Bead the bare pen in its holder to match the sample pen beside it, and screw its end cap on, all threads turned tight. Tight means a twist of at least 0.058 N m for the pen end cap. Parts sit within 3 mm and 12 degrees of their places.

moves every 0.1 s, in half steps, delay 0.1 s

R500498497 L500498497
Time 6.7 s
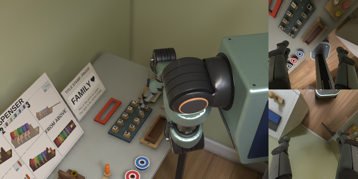C545 R632767552500600500401500483126t500425646i512574647m488574647e644727476 L527789520500600500599500517126t500575645i512426647m488426647e538733441

B501499503
B502498510
B504495520
B507493531
B510491541
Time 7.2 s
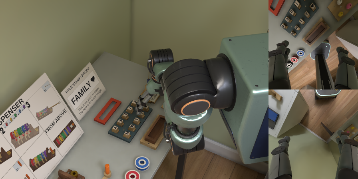C545 R625766556500600500403500478126t500425646i512574647m488574647e642727480 L522788518500600500597500522126t500575645i512426647m488426647e538733440

B512489550
B514486558
B515485565
B516485570
B518484575
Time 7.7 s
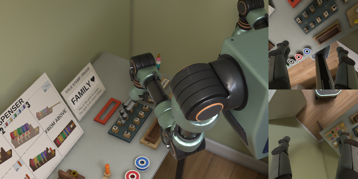C545 R597767569500600500410500457126t500425646i512574647m488574647e630727499 L505788510500600500590500543126t500575645i512426647m488426647e537733436

B520482580
B520482581
B519482581
B519482581
B519483580
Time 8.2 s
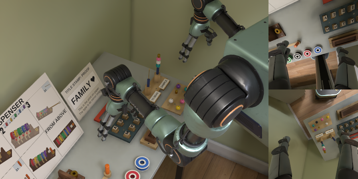C545 R555767576500600500427500432126t500425646i512574647m488574647e607727519 L485789492500600500573500568126t500575645i512426647m488426647e538733432

B518484574
B517485571
B515486564
B513487557
B511488550
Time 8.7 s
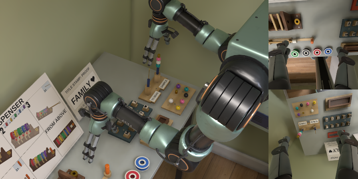C545 R520767572500600500446500416126t500425646i512574647m488574647e585727529 L473789473500600500554500584126t500575645i512426647m488426647e539733428

B509491540
B507493531
B505496520
B502498510
hold
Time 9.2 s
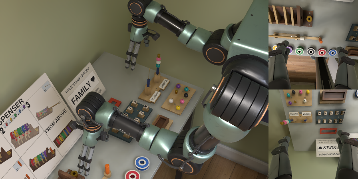C545 R506767568500600500455500411126t500425646i512574647m488574647e575727532 L470789464500600500545500589126t500575645i512426647m488426647e540733426

hold
hold
hold
hold
hold
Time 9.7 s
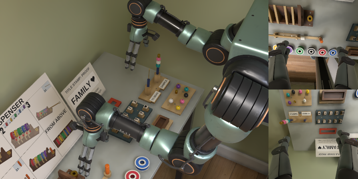C545 R506767568500600500455500411126t500425646i512574647m488574647e575727532 L470788464500600500545500589126t500575645i512426647m488426647e540733426

hold
hold
R530504497
R560510497
R579516498
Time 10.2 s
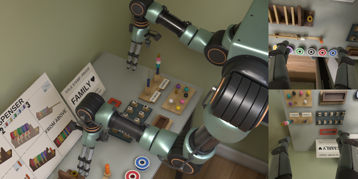C545 R512768568500600500455500411126t500425646i512574647m488574647e581729532 L470789464500600500545500589126t500575645i512426647m488426647e540733426

R589518500
R594520499
R589520497
R587518497
R582516499
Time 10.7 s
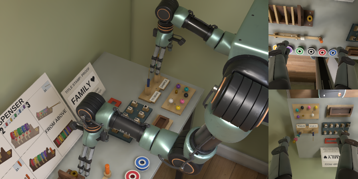C545 R535773568500600500455500411126t500425646i512574647m488574647e606733536 L470788464500600500545500589126t500575645i512426647m488426647e540733426

R568514498
R554512497
R530504497
R510500499
hold
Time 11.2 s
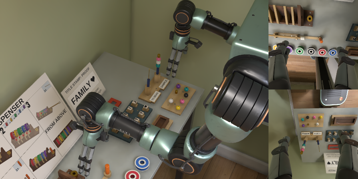C545 R547776568500600500455500411126t500425646i512574647m488574647e620731540 L470788464500600500545500589126t500575645i512426647m488426647e540733426

hold
hold
hold
R503496497
R504496496
hold
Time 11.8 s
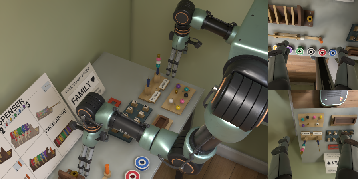C545 R547776568500600500455500411126t500425646i512574647m488574647e620731540 L470788464500600500545500589126t500575645i512426647m488426647e540733426

hold
hold
R501502499500518500500t500508500i500492500m500492500
R504506502500536500500t500512500i500488500m500488500
R507510502500544500500t500511500i500489500m500489500
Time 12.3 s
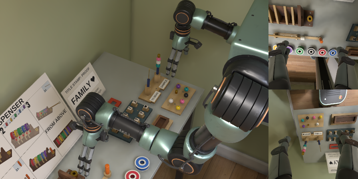C545 R547777569500600500441500419112t500434646i512564647m488564647e620731540 L470788464500600500545500589126t500575645i512426647m488426647e540733426

R508514503500548500500t500509499i500490499m500490499
R510516505500552500500t500507500i500489500m500489500
R510516505500554500500t500506500i500489500m500489500
R510516505501558501500t500506500i500488500m500488500
R511516503500560500500t500507500i500489500m500489500
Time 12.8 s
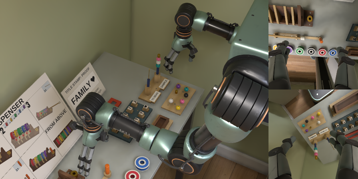C545 R549781570500600500412500453088t500444646i512550647m488550647e623731540 L470788464500600500545500589126t500575645i512426647m488426647e540733426

R510516505500562500500t500507500i500489500m500489500
R510516505500566500500t500508500i500488500m500488500
R510516505500568500500t500509500i500488500m500488500
R510516505500568500500t500509500i500488500m500488500
R510516505501570499500t500509500i500489500m500489500
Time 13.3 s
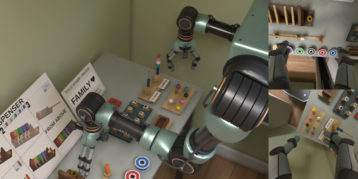C545 R551787572500600499402500518056t500458646i512531647m488531647e625730541 L470788464500600500545500589126t500575645i512426647m488426647e540733426

R510516505501572499500t500510500i500494500m500494500
R508516503501574501500t500512500i500496500m500496500
R510516505501574501500t500512500
R511516503500572500500t500506499i500494499m500494499
R510516505500574500500t500503500i500499500m500499500
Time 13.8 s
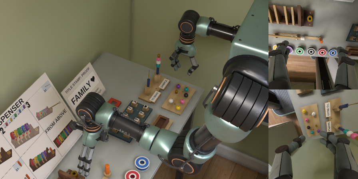C545 R553791574500600500429500571036t500472646i512525647m488525647e626730541 L470788464500600500545500589126t500575645i512426647m488426647e540733426

R510516505500576500500t500502500
R510516505500574500500i500502500m500502500
R510516505500574500500
R508516503500572500500
R508518503503572500500
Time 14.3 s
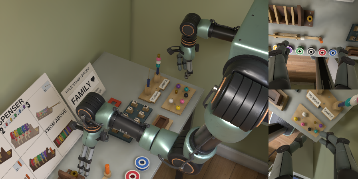C545 R556796576500600499497501600034t500474646i512525647m488525647e627729541 L470788464500600500545500589126t500575645i512426647m488426647e540733426

R510516502503572500500
R510516505500568500500
R510516505500566500500
R507516505500564500500
R508518503500564500500
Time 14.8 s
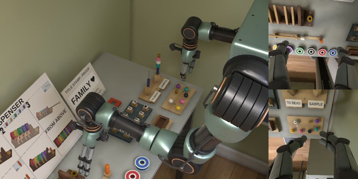C545 R558801577500600500551500586034t500474646i512525647m488525647e627729541 L470788464500600500545500589126t500575645i512426647m488426647e540733426

R508516503501560501500
R508516503501556501500
R508516503500552500500
R506518503500550500500
R504518502500548500500
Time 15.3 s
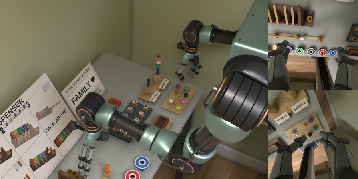C545 R560806579500600500587500550034t500474646i512525647m488525647e627730541 L470788464500600500545500589126t500575645i512426647m488426647e540733426

R507518502501540499500
R506516500501526499500
R506514500500512500500
R503508500
R503506500
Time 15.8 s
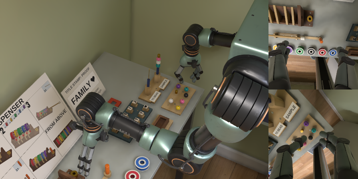C545 R561811580500600499595500531034t500474646i512525647m488525647e626730540 L470788464500600500545500589126t500575645i512426647m488426647e540733426

hold
R501500499
hold
hold
R502506496t500504500i500496500m500496500
R500518497t500504499i500498500m500498500
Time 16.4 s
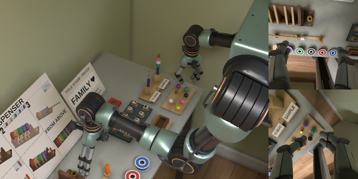C545 R561812580500600500595500531033t500474646i512524647m488524647e626730540 L470788464500600500545500589126t500575645i512426647m488426647e540733426

R501532499t500503500i500497500m500497500
R500542500t500503499
R500542500t500506499i500496499m500496499
R500532497t500502500i500499500m500499500
R500520497t500499500
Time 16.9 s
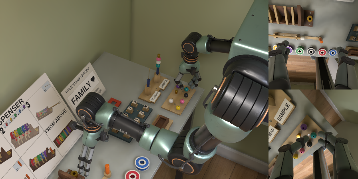C545 R560822580500600499595500531022t500481645i512520646m488520646e620732538 L470788464500600500545500589126t500575645i512426647m488426647e540733426

R501512499t500497501
hold
hold
R500498497t500504500i500496500m500496500
Rt500505500
Rt500505500i500495500m500495500
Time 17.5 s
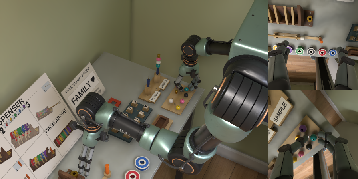C545 R560824580500600500595500531022t500480646i512519646m488519646e619732538 L470788464500600500545500589126t500575645i512426647m488426647e540733426

Rt500505500i500495500m500495500
Rt500505500i500495500m500495500
Rt500505500i500495500m500495500
Rt500500499i500495500m500499500
Rt500503498i500498499m500498499
